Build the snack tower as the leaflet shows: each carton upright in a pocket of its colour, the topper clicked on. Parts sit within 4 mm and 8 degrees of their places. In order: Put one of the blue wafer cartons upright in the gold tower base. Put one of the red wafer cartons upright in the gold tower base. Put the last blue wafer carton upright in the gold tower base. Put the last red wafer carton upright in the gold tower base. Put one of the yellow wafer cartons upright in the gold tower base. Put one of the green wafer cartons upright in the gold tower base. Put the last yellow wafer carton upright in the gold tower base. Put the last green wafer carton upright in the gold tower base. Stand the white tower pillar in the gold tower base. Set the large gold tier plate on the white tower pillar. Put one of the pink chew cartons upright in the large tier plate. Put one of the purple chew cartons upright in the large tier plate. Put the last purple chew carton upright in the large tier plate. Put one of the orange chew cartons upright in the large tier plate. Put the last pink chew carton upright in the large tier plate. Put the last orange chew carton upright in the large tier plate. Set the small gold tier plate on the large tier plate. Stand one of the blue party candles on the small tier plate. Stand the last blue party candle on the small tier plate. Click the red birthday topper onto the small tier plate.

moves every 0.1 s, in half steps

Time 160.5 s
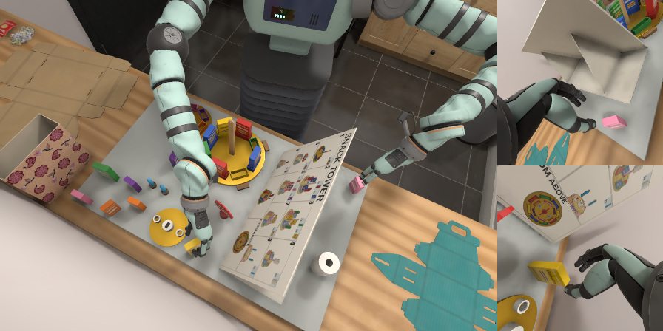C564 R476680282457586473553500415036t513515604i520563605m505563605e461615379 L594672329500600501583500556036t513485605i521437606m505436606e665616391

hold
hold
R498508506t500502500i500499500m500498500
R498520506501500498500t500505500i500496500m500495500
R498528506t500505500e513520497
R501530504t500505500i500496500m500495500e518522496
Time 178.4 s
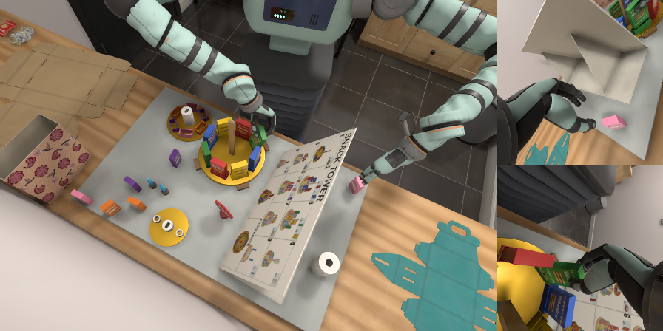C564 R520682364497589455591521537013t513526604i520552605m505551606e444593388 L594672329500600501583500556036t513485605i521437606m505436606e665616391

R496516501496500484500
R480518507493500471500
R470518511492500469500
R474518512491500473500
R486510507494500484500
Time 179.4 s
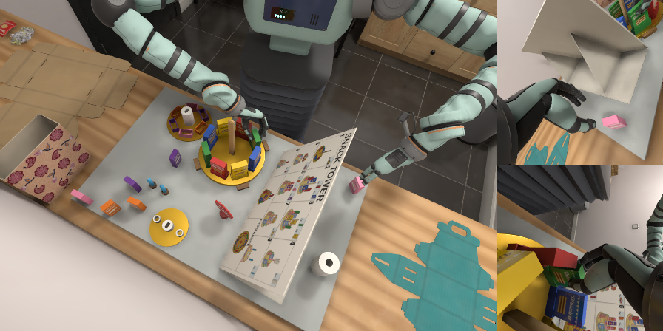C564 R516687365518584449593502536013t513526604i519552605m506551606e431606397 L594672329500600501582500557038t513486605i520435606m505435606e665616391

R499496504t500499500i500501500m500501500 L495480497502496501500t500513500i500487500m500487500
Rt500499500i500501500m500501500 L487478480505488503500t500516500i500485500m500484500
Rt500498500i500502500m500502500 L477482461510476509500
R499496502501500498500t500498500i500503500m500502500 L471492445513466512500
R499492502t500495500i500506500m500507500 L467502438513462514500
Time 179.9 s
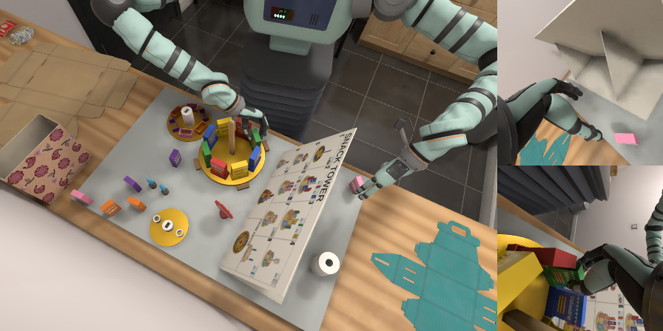C564 R516686365518584450593501536020t512523605i520556605m506555606e431605397 L589669319492599509569499572072t513503605i520419606m506418606e661618385

R499490502t500492500i500509501m500510500 L465504435512460518500
R499482504 L465506435511458520500
R496458507502502501500i500504500 L466506433510458519500
R487438509504508501500 L465506435510458519500
R465442516507522504500 L467506436507458520500
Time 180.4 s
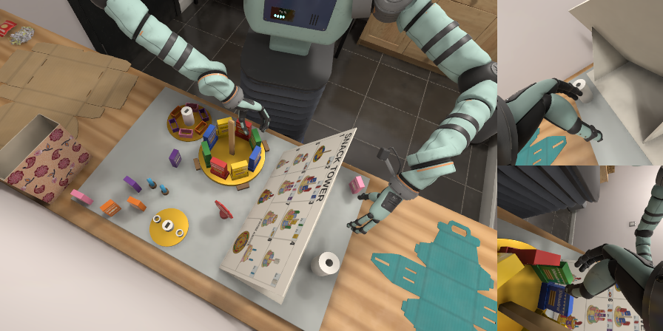C564 R513676366515586451595501531035t512516605i520563605m506564606e431596399 L579671300469594513536499593072t513503605i520419606m506418606e649625374

R444454523514534504500 L465506435505456522500
R432464524516538502500 L463506437503456521500
R428468521518540503500 L465506437501458521500
R430470515518542501500 L467508438498458522500
R432470509519544499500 L466510439498458522500
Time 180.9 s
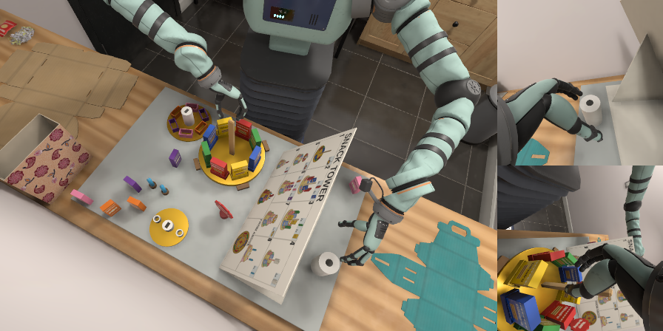C564 R493668370497593463600501494036t512516605i520564605m506564606e419590418 L569674281448585499498499600072t513503605i520419606m506418606e636632366

R430468500519544499500 L471508445497462520500
R429468496519542497500 L475510454495468517500
R430468490518542494500 L483518471495478511500
R430468484516544494500 L491524485497488505500
R431468478516544494500 L499518496
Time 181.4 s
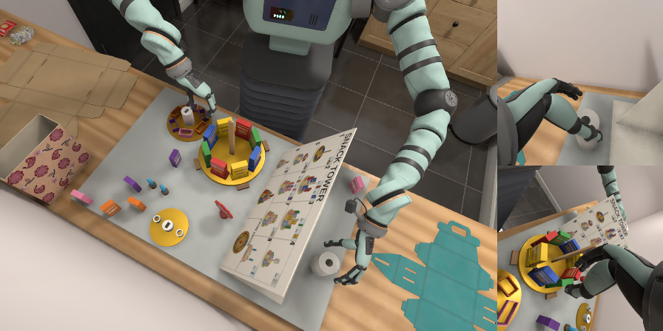C564 R473660368491598483589500454036t512516605i520564605m506564606e414585434 L563678271440579486477500597072t513503605i520419606m506418606e625637363

R432468474515542491500e500488525 L501508502
R434470468513542489500e500490516 L503502503
R437470465513540489500
R443474466511536490500
R450476468508532492500
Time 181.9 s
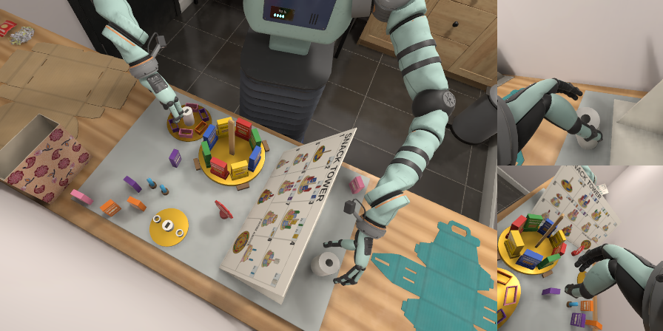C564 R456653359497600498566500425036t512516605i520564605m506564606e414584440 L564680271440579486477500597072t513503605i520419606m506418606e625638363

R463482476505524495500
R475486483503516497500
R487490493501510498500 L501496502
R497494497
R500496500500502500500
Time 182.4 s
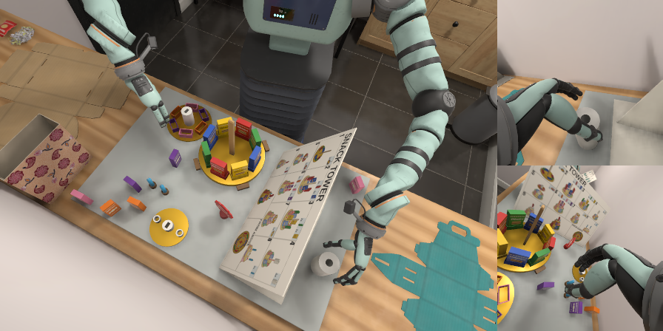C564 R451650355500600500557500418036t512516605i520564605m506564606e414584439 L564679271440579486477500597072t513503605i520419606m506418606e625638363

hold
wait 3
R503496503
R506496502
hold
hold
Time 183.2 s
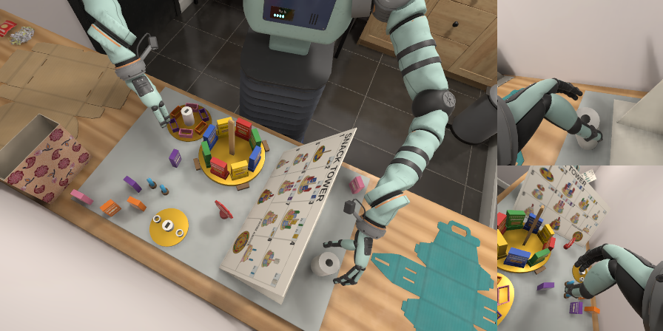C564 R452650355500600500556500417036t512516605i520564605m506564606e414583439 L564679271440579486477500597072t513503605i520419606m506418606e625638363

hold
L503508505t500496500i500503500m500504500
L505522505
L503532503i500503500m500504500
L501538502t500497500i500503500m500504500
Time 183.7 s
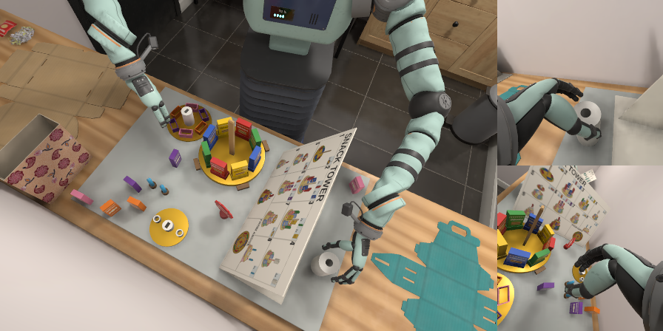C564 R452650355500600500556500417036t512516605i520564605m506564606e414583439 L564684272440579486477500597065t513500605i520422606m505422606e624640364

L501534502t500497500m500505500
L501524502t500497500i500503500m500505500
L501510504t500497500m500505500
Lt500497500i500502500m500505500
L501496502t500497500i500503500m500505500
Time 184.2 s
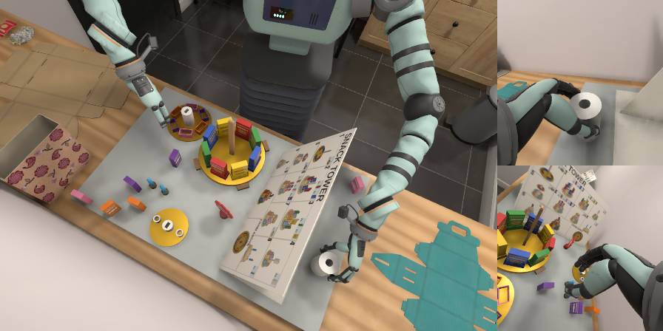C564 R452650355500600500556500417036t512516605i520564605m506564606e414583439 L564690272440579486477500597055t513495605i520426606m505430606e622643364

Lt500497500m500505500
Lt500497500i500503500m500506500
Lt499500500i500503500m500501500
Lt500502500
Li500503500
Li500504500
hold
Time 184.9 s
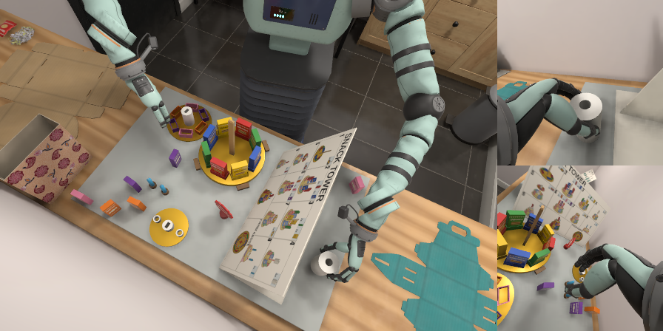C564 R452650355500600500556500417036t512516605i520564605m506564606e414583439 L564690272440579486477500597051t513496605i520432606m505433606e622643364

Lt500501500i500505500
Lt500498500i500502499m500502499
Lt500489500i500505499m500506499
Lt501480499i499507499m500509498
Lt501479498i499509499m500509498
Lt501479497i499511498m500511497
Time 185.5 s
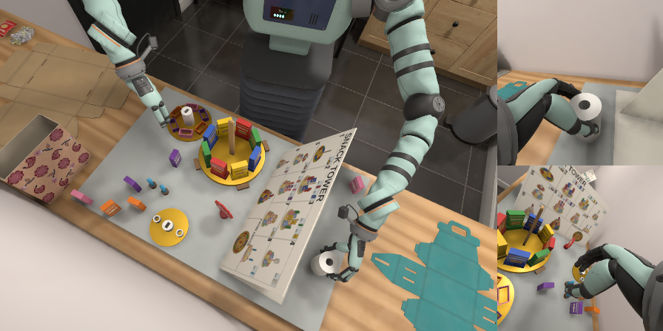C564 R452650355500600500556500417036t512516605i520564605m506564606e414583439 L564690272440579486477500597045t513493605i520434605m506435605e622643364

L501488502i499512498m499512497
L501474502
L501448502
L501422504
L501400502e521454489
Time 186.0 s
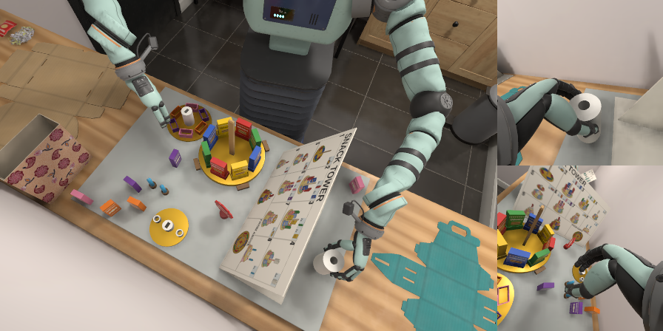C564 R452650355500600500556500417036t512516605i520564605m506564606e414583439 L564680272440579485476500597044t513493605i520436605m505436605e625639364

L501388502e518446486
L501382502e513446489
L501380504e507444487
L499380504e501444488
L498380506e499444489
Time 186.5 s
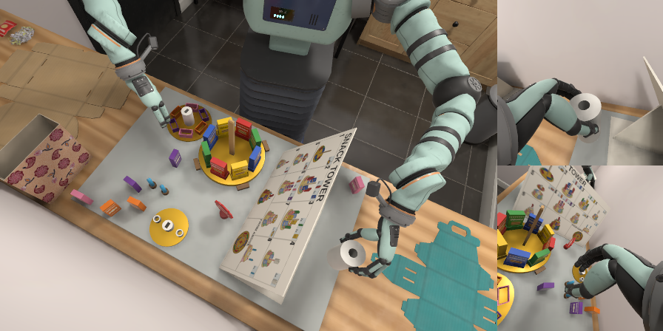C564 R452650355500600500556500417036t512516605i520564605m506564606e414584439 L564652272440579485476500597044t513493605i520436605m505436605e629624361

L495382513e496444491
L486386521499502502500e494448492
L474394537500506500500e495452497
L461410554500508500500e495458497
L448436571500508500500
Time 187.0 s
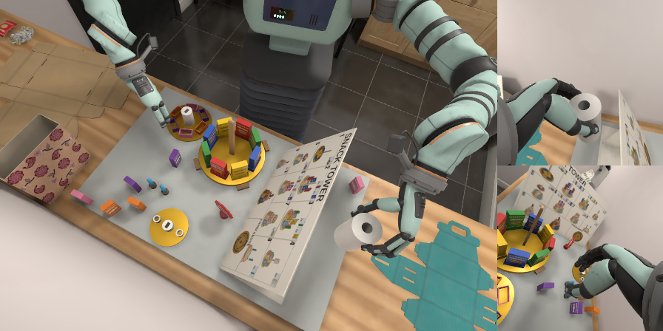C564 R452650355500600500556500417036t512516605i520564605m506564606e414584439 L558620280440579487480500598044t513493605i520436605m505436605e629609360

L439462583500510500500
L434488588502510501500
L431506589502510501500
L431518589500512500500
L431522591500512500500
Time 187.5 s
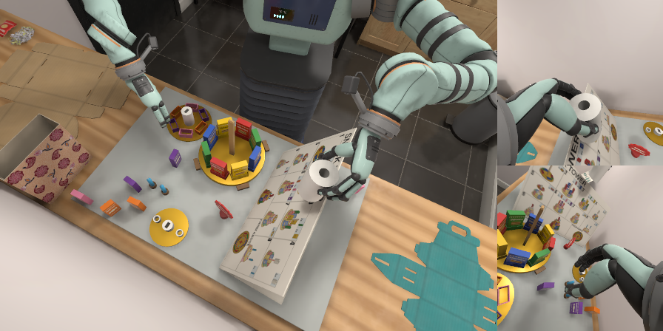C564 R452650355500600500556500417036t512516605i520564605m506564606e414584439 L540618303439579492488501599044t513493605i520436605m505436605e629607359

L433524592502512501500
L433522590502512501500
L433522590502512501500
L433522590502510501500
L433522590500510500500
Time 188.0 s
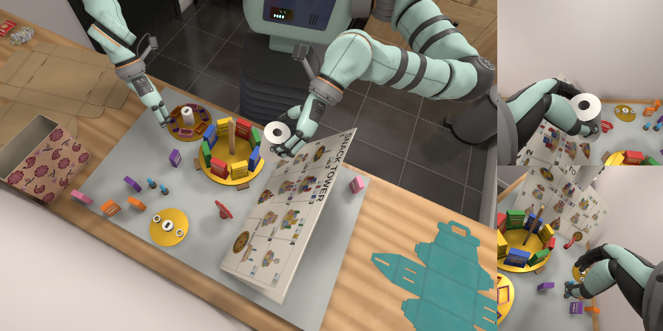C564 R452650355500600500556500417036t512516605i520564605m506564606e414584439 L521625328439579499498500600044t513493605i520436605m505436605e619608356

L433522590500512500500
L433520590502512501500
L436520587502510501500
L442518578500510500500
L454518566500508500500
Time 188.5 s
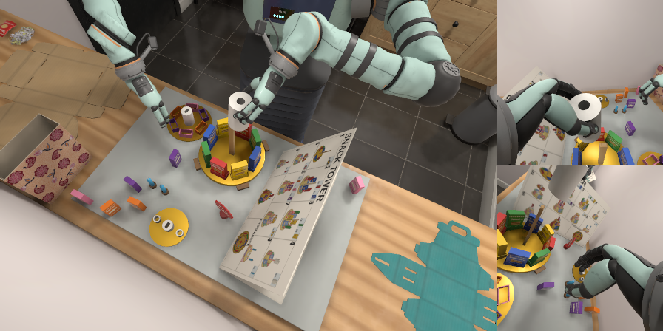C564 R451650355500600500556500417036t512516605i520564605m506564606e414584439 L502631351439579505508500600044t513493605i520436605m505436605e602609353

L472522542
L489526520
L500520508502502501500
L503508503
L504502501
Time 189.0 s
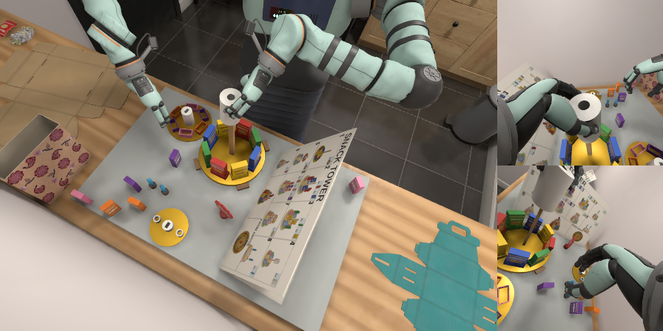C564 R452650355500600500556500417036t512516605i520564605m506564606e414584439 L498637357439579507510499599044t513493605i520436605m505436605e596613353

hold
hold
hold
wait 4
L504496501
hold
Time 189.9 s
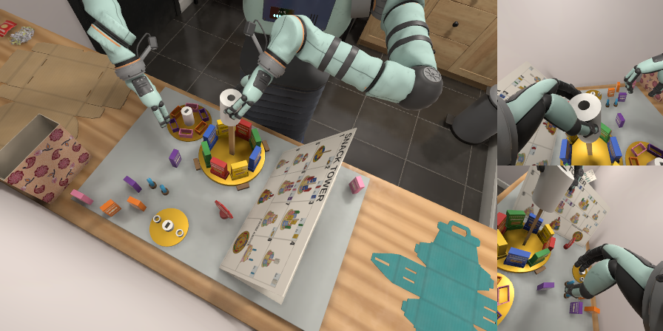C564 R452650355500600500556500417036t512516605i520564605m506564606e414584439 L498637357439579507510499599044t513493605i520436605m505436605e597613353

hold
hold
L501496502497500497500
L501496502494500492500
L501500502t500479497m501511497
L501502502
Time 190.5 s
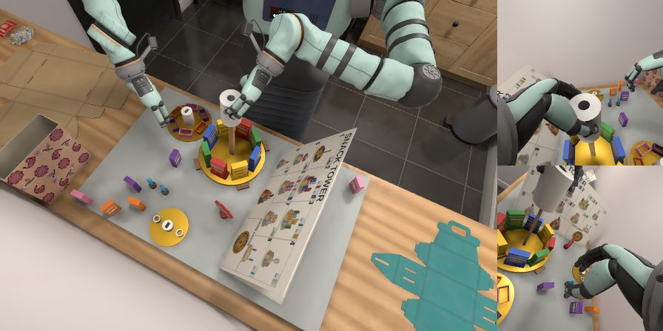C564 R451650355500600500556500417036t512516605i520564605m506564606e414584439 L498638356442581505510501599044t512493604i520436605m505436605e595611353

L503508503
L503512503
L503514503
L501514502
L501508502
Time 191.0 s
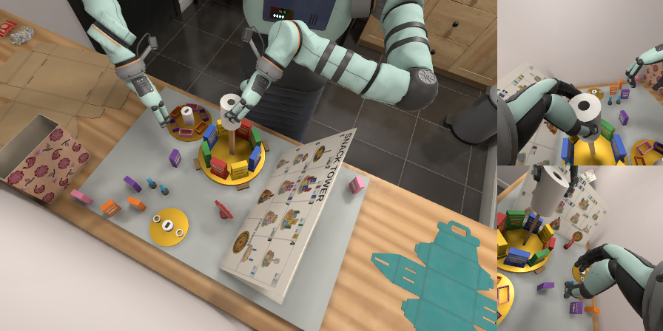C564 R452650355500600500556500417036t512516605i520564605m506564606e414584439 L498642357442581505510501599044t512493604i520436605m506436605e595614354

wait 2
L504496501
hold
Lt502479498
L501498502
L501506502
L504516501
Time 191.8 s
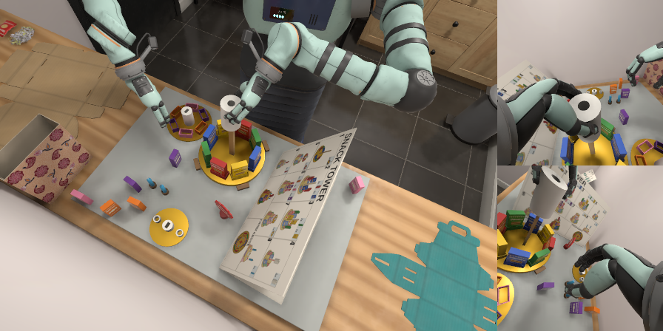C564 R452650355500600500556500417036t512516605i520564605m506564606e414584439 L498643357442581505510501599044t512493605i520436605m506436605e595615354

L504534501
L503554503
L503566503
L501572502t503479498
L501572502e503548511
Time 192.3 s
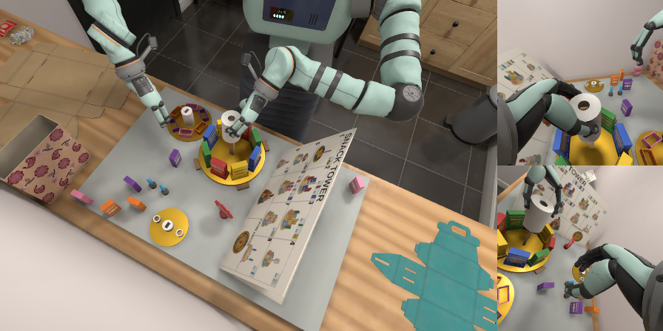C564 R452650355500600500556500417036t512516605i520564605m506564606e414584439 L498661357442581505511501599044t513493605i520436605m506436605e596627355

L504572501e505544512
L504572501e505544514
L503572503e503544513
L501564502e501538513
L502556501e501534513
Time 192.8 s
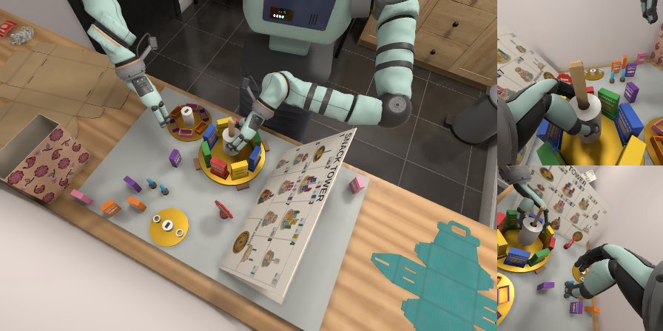C564 R452650355500600500556500417036t512516605i520564605m506564606e414584439 L498679357442581505510501599044t514493605i520436605m506436605e597639359

R501496502 L504544501e501526511
L503530503e500518508
L501516502e499508504
L502506501t500479498
L504500501
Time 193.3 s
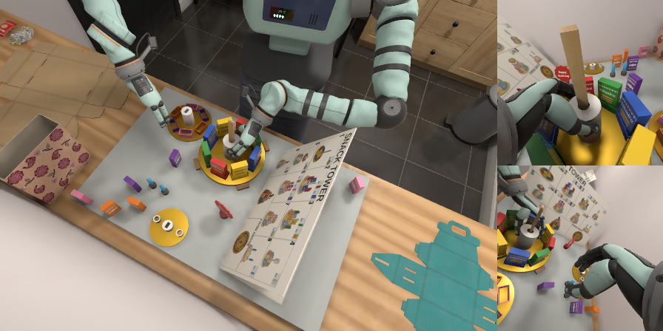C564 R451650355500600500556500417036t512516605i520564605m506564606e414584439 L498687357442581505510501599044t514493605i520436605m506436605e597643361

hold
hold
R505490503500498500500t500498500i500502500m500501499 Lt499484499i499507499m500508498
R506484510500494500500t500492500i500507500m500507499 L504494501t500495500i500502500m500503500
R508494523500484500500t500491500i500509500m500509500 Lt500501500i500499500m500499500
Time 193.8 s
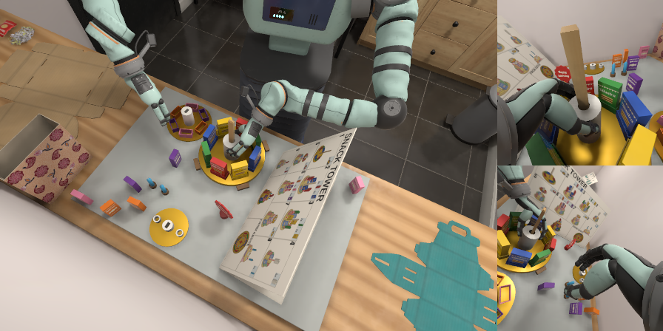C564 R452649357500600500559500420044t512511605i520568605m506568605e414584440 L498687356442581505510501599046t514494605i520436605m506436605e597643361

R511512536500474500500m500507500 L501494502t500501500i500499500m500499500
R513532547500466500500 L501494502t500501500i500498500m500498500
R513544553500460500500 L502492501t500502500i500498500m500498500
R514548555500458500500 L502488501t500505500i500493500m500493500
R514548555500458500500 L503480503t499510500i500486500m500486500
